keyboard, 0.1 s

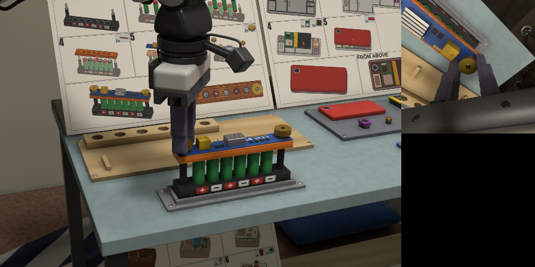R -20 341 733, 0 100 1, -27 1 -96, 24. Base. Camera 438, 1 41 91, 100 -1 0

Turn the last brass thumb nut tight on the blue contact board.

> w1 z11
